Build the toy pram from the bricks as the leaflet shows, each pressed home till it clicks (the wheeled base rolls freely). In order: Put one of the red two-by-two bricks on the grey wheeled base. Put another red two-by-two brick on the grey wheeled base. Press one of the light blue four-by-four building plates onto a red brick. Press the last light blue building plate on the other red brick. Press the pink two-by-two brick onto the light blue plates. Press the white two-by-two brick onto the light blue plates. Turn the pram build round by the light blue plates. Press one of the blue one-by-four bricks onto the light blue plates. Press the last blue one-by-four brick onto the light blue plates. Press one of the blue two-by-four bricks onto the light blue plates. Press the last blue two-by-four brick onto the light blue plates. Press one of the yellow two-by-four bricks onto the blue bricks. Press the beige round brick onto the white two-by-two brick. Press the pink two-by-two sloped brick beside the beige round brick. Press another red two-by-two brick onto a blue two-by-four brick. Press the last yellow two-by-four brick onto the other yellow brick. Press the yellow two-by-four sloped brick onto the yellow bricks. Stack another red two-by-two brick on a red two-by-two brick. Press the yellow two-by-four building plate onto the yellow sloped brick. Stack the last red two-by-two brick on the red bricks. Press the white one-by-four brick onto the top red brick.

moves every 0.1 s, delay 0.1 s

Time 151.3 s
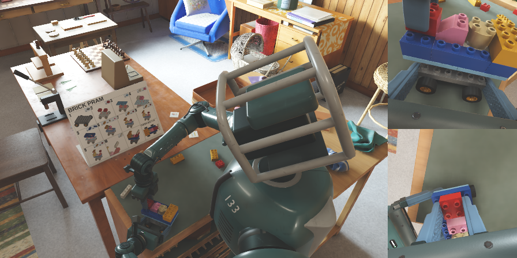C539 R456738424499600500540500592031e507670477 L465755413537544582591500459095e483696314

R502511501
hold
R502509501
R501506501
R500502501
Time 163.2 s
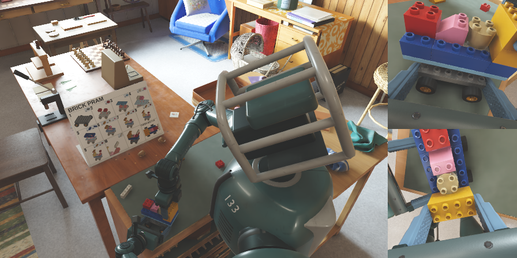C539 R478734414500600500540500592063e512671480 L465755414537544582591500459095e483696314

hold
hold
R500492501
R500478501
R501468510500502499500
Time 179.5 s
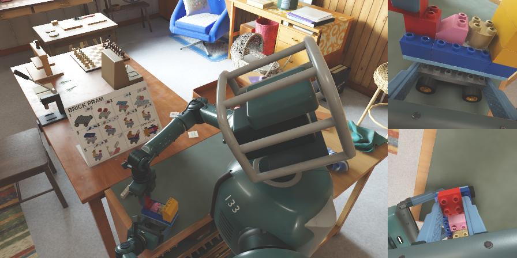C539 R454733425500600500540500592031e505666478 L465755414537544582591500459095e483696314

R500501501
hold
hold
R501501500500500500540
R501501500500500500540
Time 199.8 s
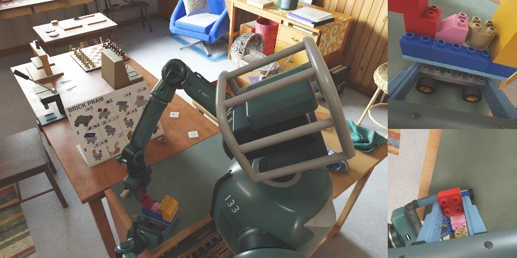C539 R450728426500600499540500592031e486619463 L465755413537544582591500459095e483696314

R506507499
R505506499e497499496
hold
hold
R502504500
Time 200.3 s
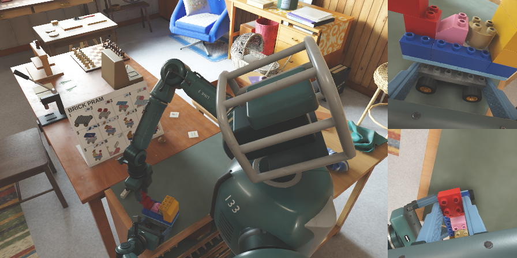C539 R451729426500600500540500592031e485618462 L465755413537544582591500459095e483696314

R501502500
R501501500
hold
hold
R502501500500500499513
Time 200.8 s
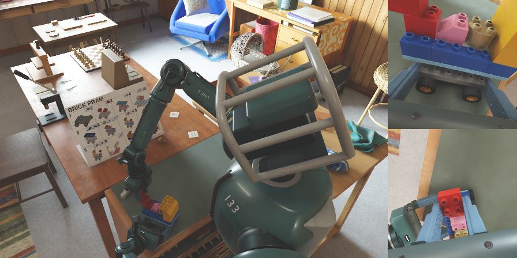C539 R450729426500600499540500592031e486618462 L465755413537544582591500459095e483696314

hold
R500501500
hold
R500499500
R500491500
R500480500
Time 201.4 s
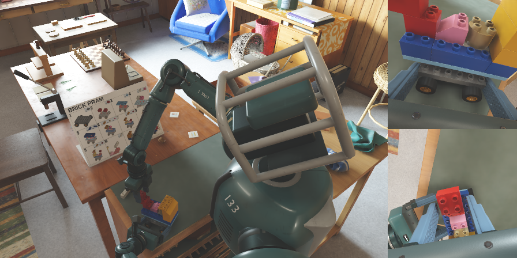C539 R451729426501600500540500592044e486617463 L465755414537544582591500459095e482696314

R500470500
R500464500
R500464499
R500467500
R500473500
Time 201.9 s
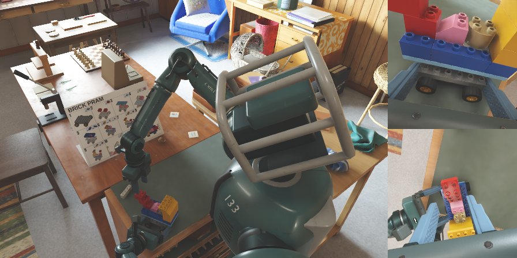C539 R451711426501600499540500592044e494608466 L465755413537544582591500459095e482696314

R500480500
R499489500
hold
hold
hold
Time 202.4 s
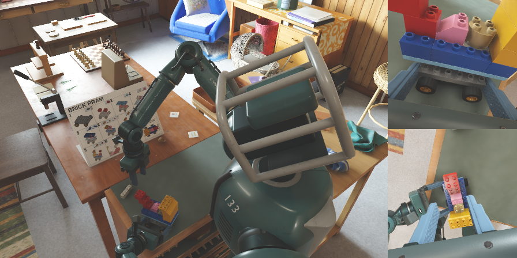C539 R451704426501600500540500592044e497606467 L465755413537544582591500459095e482696314

hold
R500500502
R499498505500501501500
R497496511501503501500
R496493517502504502500
R495491523502505503500
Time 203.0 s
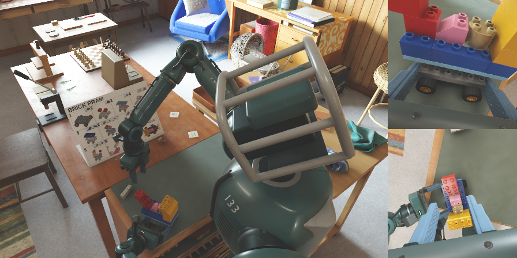C539 R450703429500600501543500590044e499605469 L465755413537544582591500459095e482696314

R495489529502507504500
R495488534503508504500
R496486538503509504500e522495511
R498485542502511505500e526496512
R502486544502512505500
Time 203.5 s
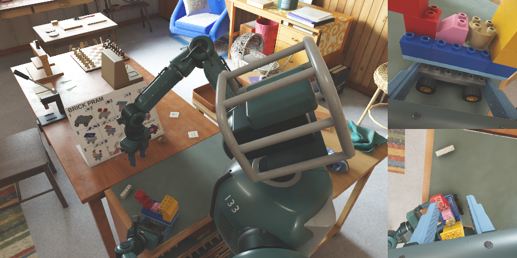C539 R447695449491599506557500582044e511604476 L465755413537544582591500459095e482696314

R505487546502512505500
R507488546501512505500
R510491545500513505500
R513496543499513504500e532512514
R514500539497513503500e530516513
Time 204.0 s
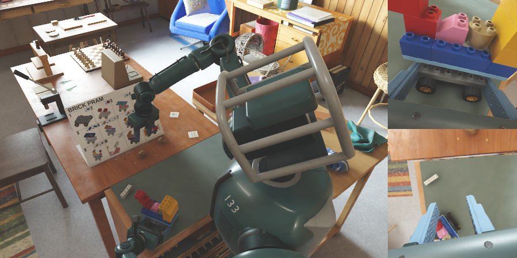C539 R452690474484598509575506566044e530609485 L465755413537544582591500459095e482696314

R514505533496512503500e529524514
R514511527495511503500e527530513
R513516521494510502500e523534511
R509520513494508501500e517536509
R505523506493506501500e510537507
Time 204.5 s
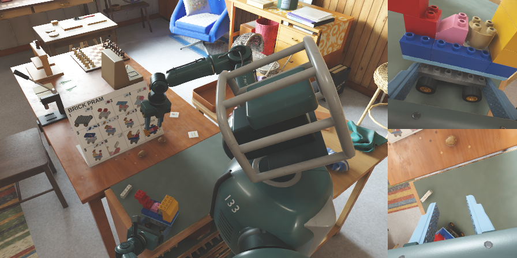C539 R459695487480598503585516550044e543626492 L465755413537544582591500459095e482696314

R502524500493503500500e505538505
R498524494493500499500e499539504
R493524489494498499500e494539502
R490523485494495498500e488534500
R487520483495493498500e481531497
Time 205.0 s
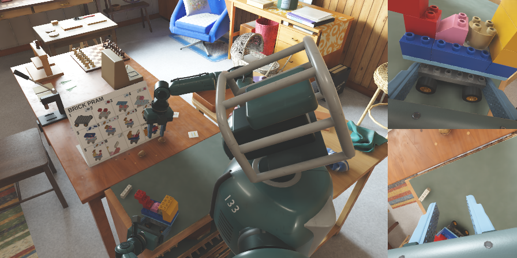C539 R458708485481598490586521546044e542646493 L465755413537544582591500459095e482696314

R483516480496491498500e478526496
R483514478497490497500e475521495
R480509478499488497500e473516494
R479506477500487498500e471512493
R479502477501488498500e471509492
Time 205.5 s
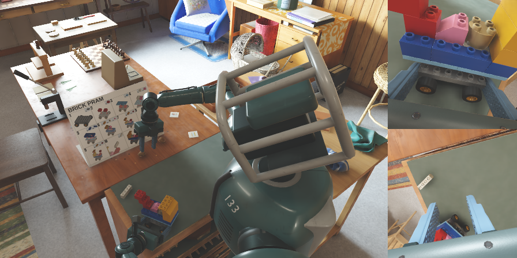C539 R448715473489598482577520561044e527657490 L465755413537544582591500459095e482696314

R479499478502488498500e470505491
R479496479503487498500e470502490
R480494481504488499500e471499490
R481492484505489499500e473496490
R482490486505489499500e474493490
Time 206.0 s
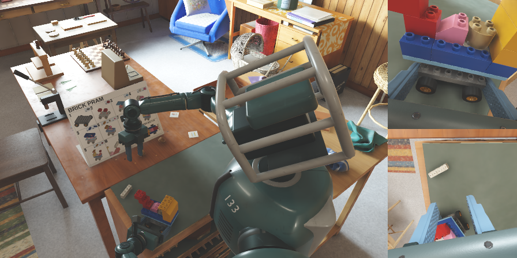C539 R437714462496599485561514578044e511658484 L465755414537544582591500459095e482696314

R484489488505490499500e476493490
R485488490505491499500e480491491
R487489492505493500500e482490492
R489490493505494500500e486491493
R491491495504495500500e488492494
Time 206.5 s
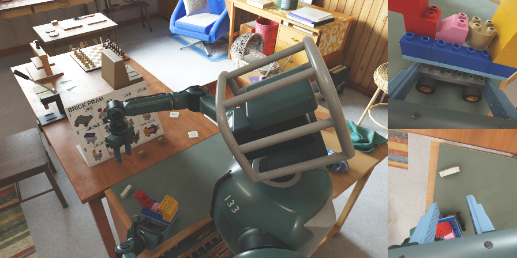C539 R429708456499600495548505588044e501653480 L465755414537544582591500459095e482696314

R493492496503496500500e490492495
R495494498503497500500
R497496499502498500500
R498498499
hold
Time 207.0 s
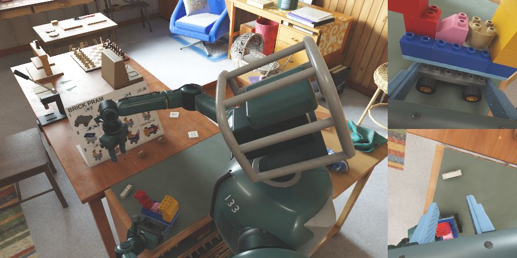C539 R427704455500600500542500591044e498650478 L465755413537544582591500459095e483696314

hold
hold
R500513500500500500531
R500527500
R500540501
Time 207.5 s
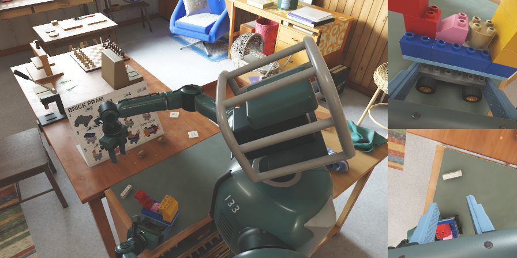C539 R426712455500600500542500591057e498653477 L465755413537544582591500459095e483696314

R500547500
R500552500
R499553500
R499551501e496517491
R500546500
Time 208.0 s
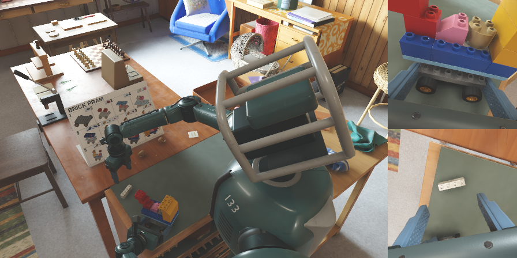C539 R426737455500600500542500591075e496663473 L465755413537544582591500459095e482696314

R500538500
R500530500
R500520500
R500511500
hold
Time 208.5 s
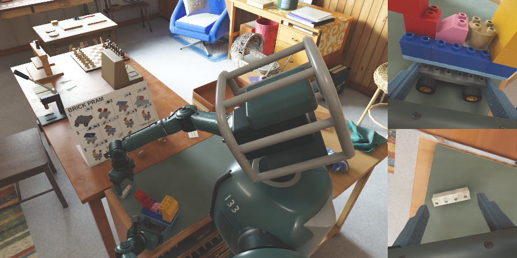C539 R427751455500600500542500591075e495669469 L465755413537544582591500459095e482696314

hold
hold
hold
R498501500
R497503500
R498508499
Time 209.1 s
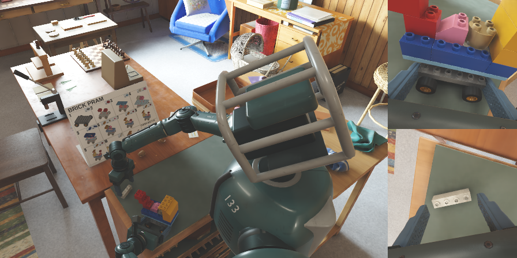C539 R426752455500600500542500591075e494670469 L465755413537544582591500459095e482696314

R499512500
R500513500
R500512500
R500507500
hold
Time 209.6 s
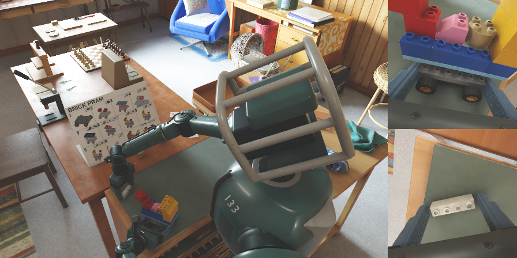C539 R426757455500600500542500591075e494672466 L465755413537544582591500459095e482696314

hold
hold
hold
R500501500500500500479
hold
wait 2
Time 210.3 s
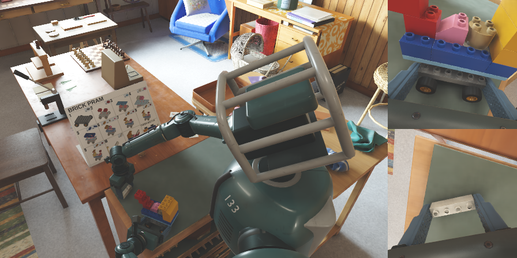C539 R426758455500600500542500591063e494672466 L465755413537544582591500459095e482696314

hold
hold
R500492500
R500479500
R501465499
R503454496e506477516
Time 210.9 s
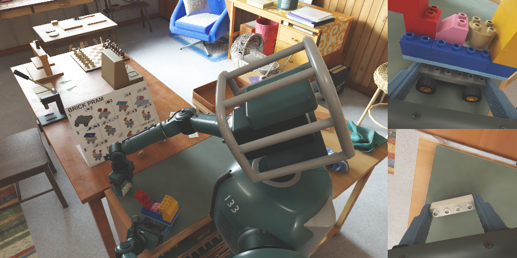C539 R426749454499600500542500591063e495669470 L465755414537544582591500459095e482696314

R507448490500499499500e508474517
R513448483
R520452476
R524457470
R527468466
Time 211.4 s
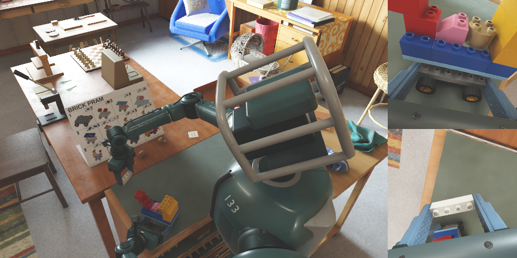C539 R436720442499600500541500591063e500658478 L465755413537544582591500459095e482696314

R529482463500499499500
R527495465
R522506472
R514511482
R505511492
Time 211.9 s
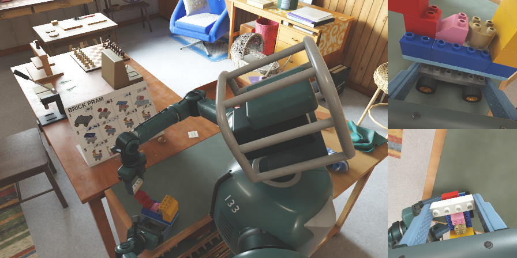C539 R447720428500600501540499591063e501658479 L465755413537544582591500459095e482696314

R501508498
hold
hold
hold
hold
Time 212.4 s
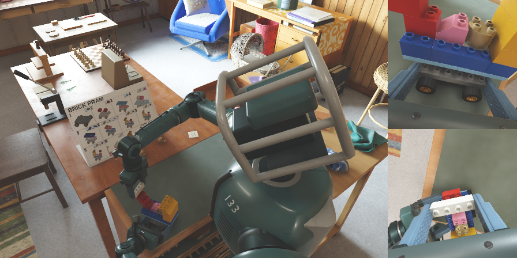C539 R447722428500600500540500591063e501659478 L465755413537544582591500459095e482696314

R498501501
R497502501499501499500
R498502501
R499502500500500500500
R500503500
R500504500
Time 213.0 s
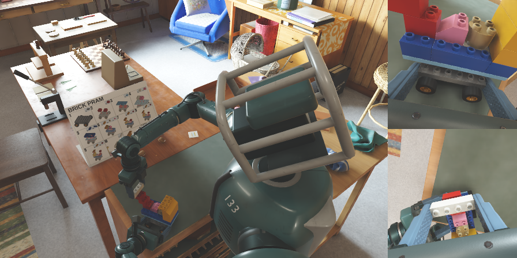C539 R446723428501600500541500591063e501660478 L465755413537544582591500459095e482696314

R500503500
hold
hold
hold
hold
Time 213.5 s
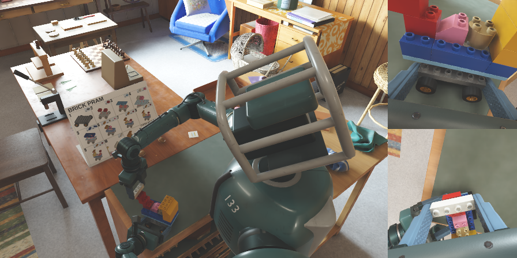C539 R446723428501600500541500591063e501660478 L465755413537544582591500459095e483696314

R504504499e501496502
R507506498e502498502
R507506497
R506506498
hold
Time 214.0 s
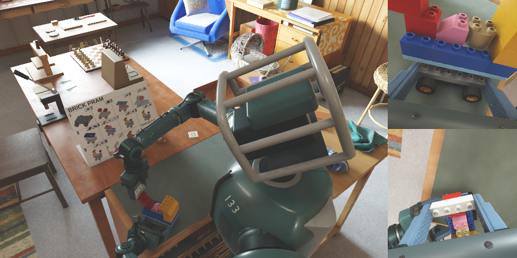C539 R447724428499600500541500591063e502659479 L465755413537544581591500458095e483697313

hold
R502504499
R500502500
hold
R501502500
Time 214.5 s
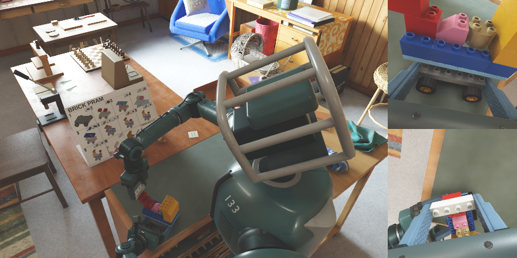C539 R447724428500600500541500591063e501659479 L465755413537544581591500458095e482697314

hold
hold
R500500500500500500500 L500500500500500500500
hold
hold
